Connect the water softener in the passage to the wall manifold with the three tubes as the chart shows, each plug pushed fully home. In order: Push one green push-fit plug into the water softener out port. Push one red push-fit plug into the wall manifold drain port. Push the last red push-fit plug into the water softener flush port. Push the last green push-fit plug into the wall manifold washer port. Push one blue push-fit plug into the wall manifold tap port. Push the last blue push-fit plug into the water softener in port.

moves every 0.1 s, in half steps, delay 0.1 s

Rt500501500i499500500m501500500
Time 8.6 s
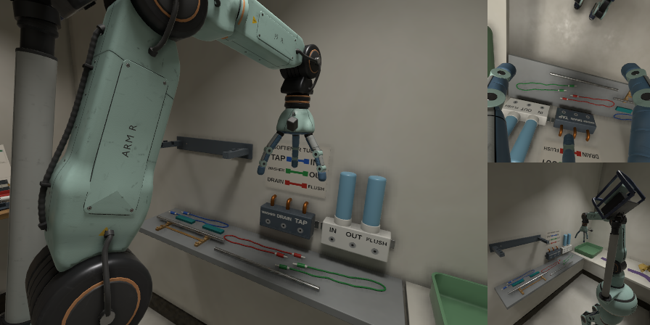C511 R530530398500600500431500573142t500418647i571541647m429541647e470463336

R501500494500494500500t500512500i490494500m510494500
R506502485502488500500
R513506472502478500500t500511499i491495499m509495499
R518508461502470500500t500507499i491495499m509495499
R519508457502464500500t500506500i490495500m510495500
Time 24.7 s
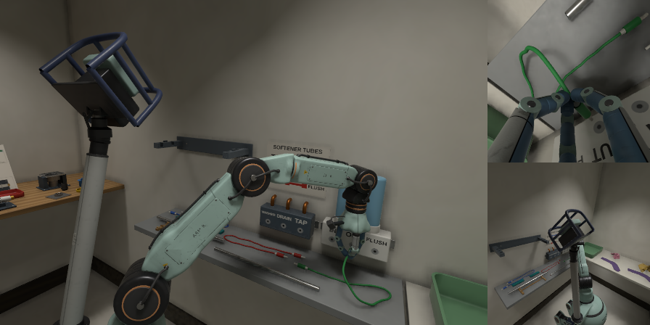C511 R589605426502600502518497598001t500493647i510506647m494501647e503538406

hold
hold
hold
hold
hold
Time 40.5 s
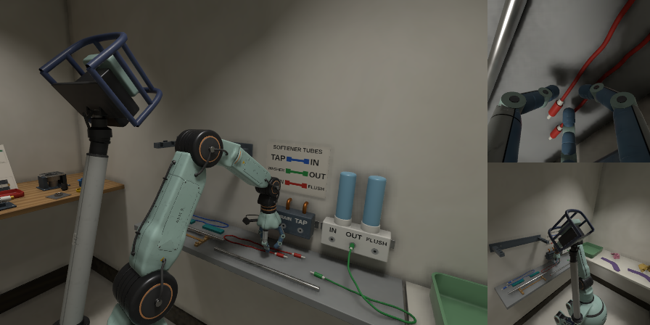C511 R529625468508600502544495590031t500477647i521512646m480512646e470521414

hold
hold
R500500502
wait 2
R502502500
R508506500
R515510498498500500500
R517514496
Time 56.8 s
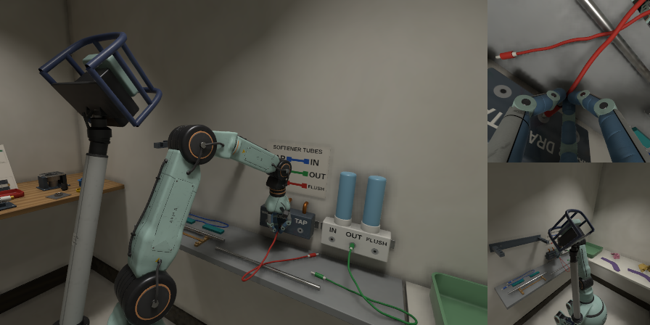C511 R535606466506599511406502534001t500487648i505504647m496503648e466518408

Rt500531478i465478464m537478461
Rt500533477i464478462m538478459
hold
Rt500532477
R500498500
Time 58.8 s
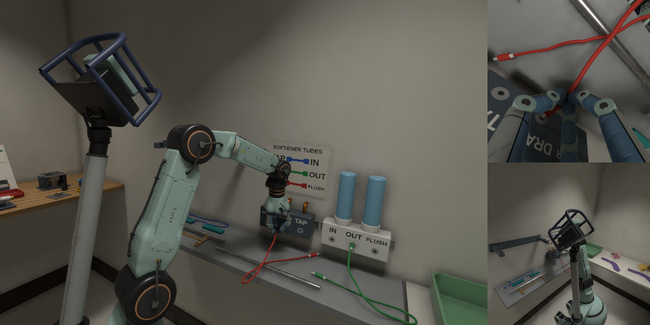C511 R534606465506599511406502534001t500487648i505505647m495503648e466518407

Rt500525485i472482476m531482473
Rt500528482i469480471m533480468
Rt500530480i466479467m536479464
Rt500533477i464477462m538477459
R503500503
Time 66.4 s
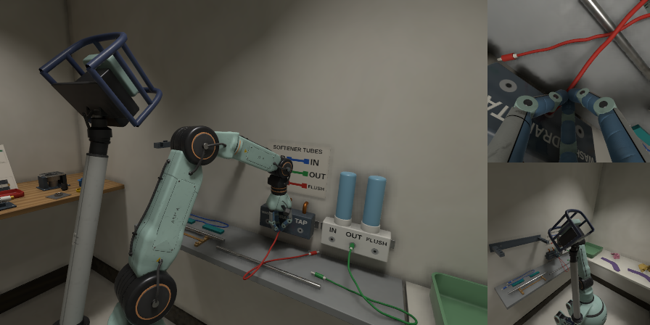C511 R537604468506599511406502534000t500491646i508503648m497501647e468519409

Rt500511494i480490487m518490488
Rt500512493i479490486m519490486
hold
R500500500t500508495i485494490m513494490
Rt500497499i499501496m498502497
Rt500489500i509507498m487508499
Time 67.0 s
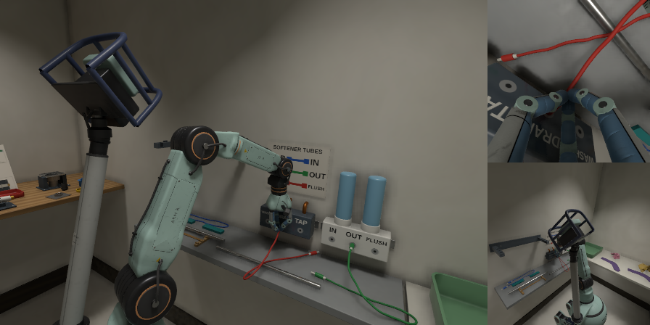C511 R537604468506599511406502534000t500491646i507502648m497501647e468519409

R500500500t500488501i511508499m486509500
Ri511507500
Ri506504501
hold
hold
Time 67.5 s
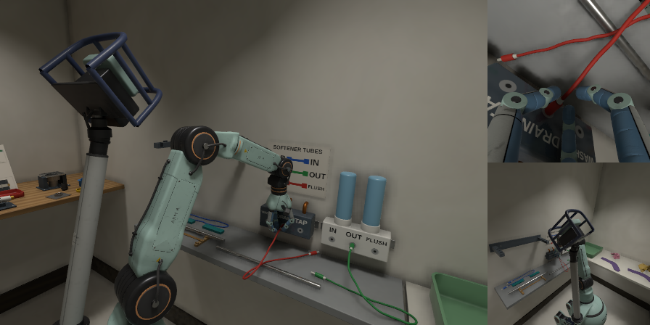C511 R537604468506599511406502534025t500479646i518510646m483510646e468519409

R499500498
R497498495
R496496493
R494492490
R495484488
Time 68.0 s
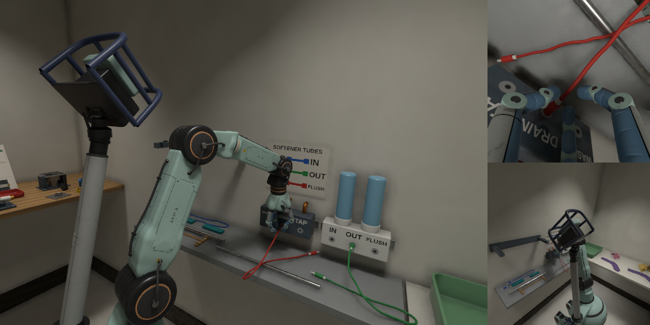C511 R536604466506599511406502534026t500479646i519511647m482511647e467519408

R495476488
R499476487500506500500
R503482488498514501500
R509486488497524503500
R516490487497532505500
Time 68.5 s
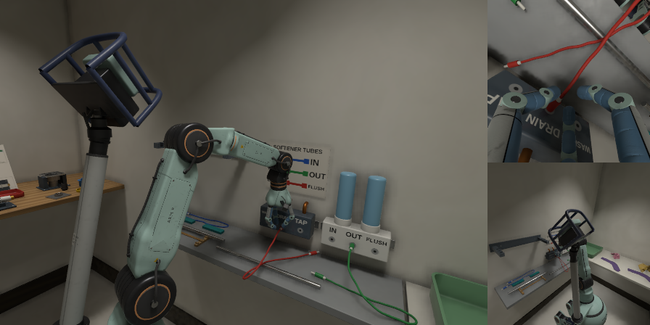C511 R536598463506599510409502541026t500479646i519511647m482511647e464517406

R519496488496536507500
R523500489498538508500
R523502491499538506500
R522504493499538506500
R524506494499536506500
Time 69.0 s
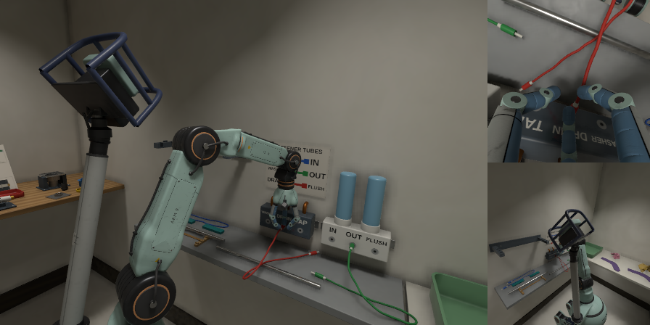C511 R541598460503600506428498569026t500479646i519511647m482511647e469519408

R523508491499536506500
R522506493500536506500
R522506493500538506500
R524508494500538506500
R522510493500536506500
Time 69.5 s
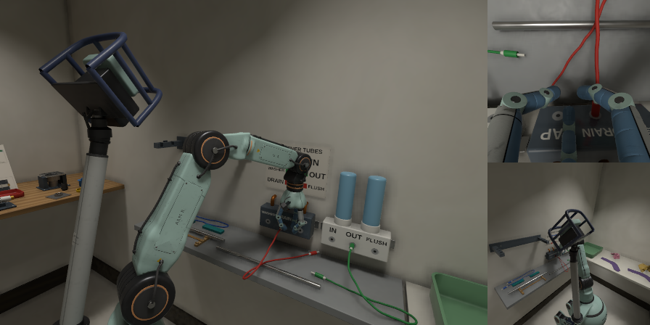C511 R547599458499600505456495590026t500479646i518511647m482511647e475522410

R522512493500536506500
R520516493503536505500
R518518494503538505500
R517522498502538507500m498500500
R515522500502536507500
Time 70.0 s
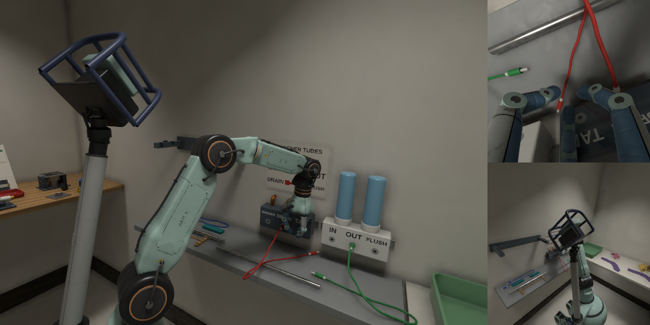C511 R552603456495600508490491599025t500479646i518511647m484510646e480525411

R512524501503538505500m497501501
R510524501503536505500
R506524501505536505500m498501501
R502524500505536505500m500501500
R500526500505538503500
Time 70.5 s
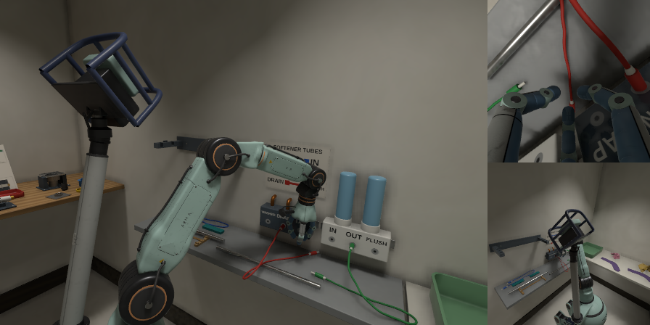C511 R555610457494599514525488596027t500479646i518511647m481510647e483526412

R500524502505536503500
R500524502505536503500
R500524502506536501500
R500522500506534501500m500499500
R498524501506524501500
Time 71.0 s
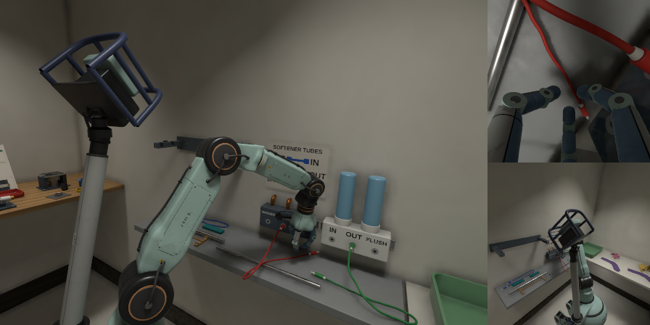C511 R555616458497598520556485581027t500479646i518511647m482511647e483526411

R500528502502514500500
R499530504
R499528504500502500500
R500516502
R500504500
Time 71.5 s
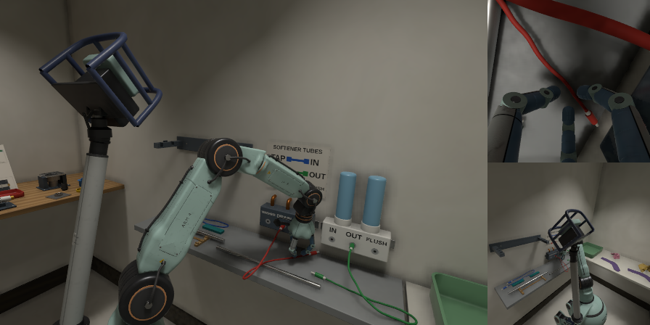C511 R555623458498598522564485575027t500479646i518511647m482510647e484527412

hold
hold
R501506502
R501512502
R501516504
R499516504
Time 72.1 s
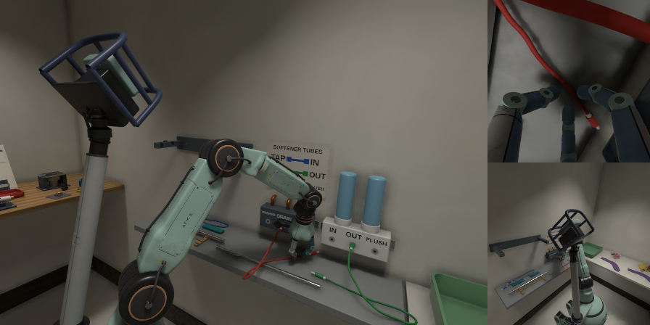C511 R555625459498598522564484575027t500479646i518511647m482510647e485527412

R499514504
R500512502t500501500i499499500m501500500
R500510502t500503499i495497498m505497498
R501506502t500503500i497498500m503499500
Rt500503499i496498498m504498498
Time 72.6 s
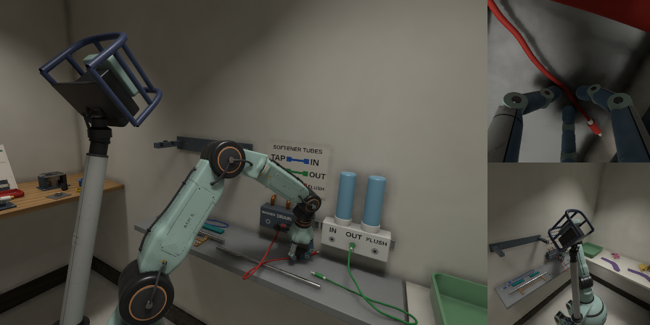C511 R555629459498598522564484575022t500480646i516509646m484509646e486528413

R500502500t500501501i500500501m500500501
Rt500502499i497498499m503498499
Rt500503501i498499501m502499501
Rt500504501i497498501m503498501
Rt500503501i497499501m503498501
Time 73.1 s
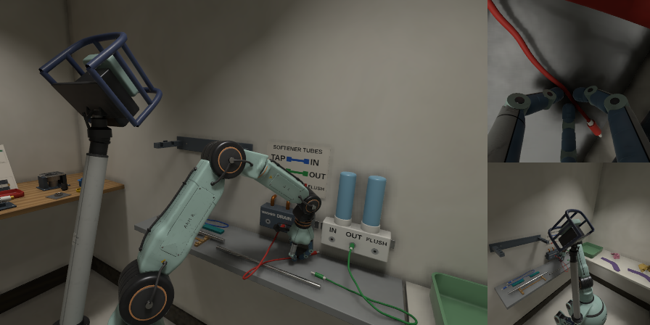C511 R555629460498598522564484575015t500484646i513508646m487508646e486529413

Rt500505500i496498500m504498500
Rt500506500i495497500m505497500
Rt500506500m505497500
Rt500506500i495497500m505497500
Rt500507499i494496499m506497499
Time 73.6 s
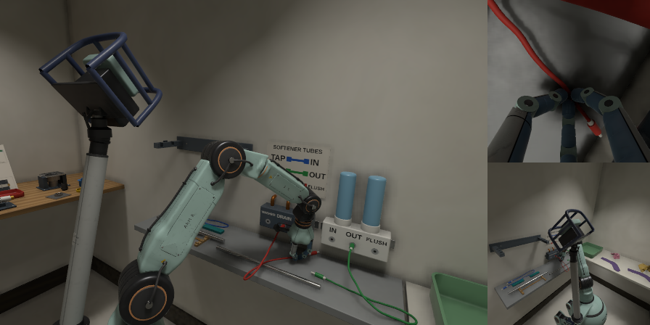C511 R555629460498598522564484575006t500490648i510506648m491505648e486529413

Rt500508499i493495498m506497499
Rt500508499i492495498m507497499
Rt500505498i493495497m505498498
Rt500509495i488492493m510495494
Rt500510495i486491493m511494494
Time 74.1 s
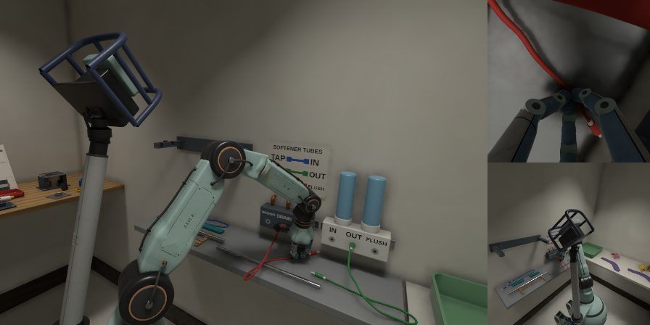C511 R555629460498598522564484575000t500494649i509506650m494503649e486529413

Ri486491493m511494494
R500502500
Rt500510495i487492492
Rm512493493
R500502498i486491491
